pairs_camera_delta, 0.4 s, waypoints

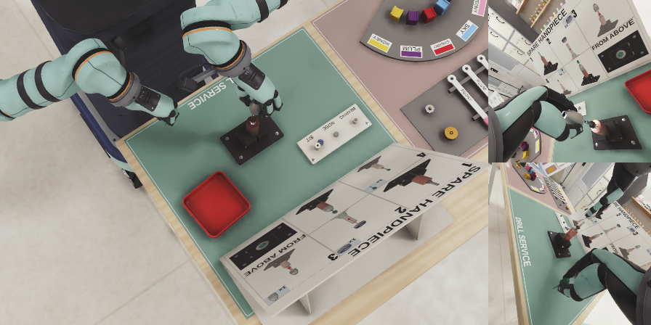R -150 -85 1237, 4 31 95, 93 33 -15, 2, tips 12 29 104, 13 48 106, 6 38 53. L 22 -101 1161, -1 30 95, -90 -42 12, 18, tips 12 -23 104, 20 -54 105, 5 -54 105. Base. Camera 1234, 1 -30 -95

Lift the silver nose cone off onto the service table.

R: position x=+1 y=-1 z=+0 grip=-2 thumb thumb_x=+1 thumb_y=+8 thumb_z=-2 index index_x=+1 index_y=-8 index_z=-3 middle middle_x=+0 middle_y=+0 middle_z=+0 | L: position x=+47 y=-28 z=+15 rotation rx=+0.0 ry=+4.6 rz=+14.8 grip=-15 thumb thumb_x=+1 thumb_y=-13 thumb_z=-4 index index_x=-1 index_y=+6 index_z=-2 middle middle_x=+1 middle_y=+6 middle_z=-2
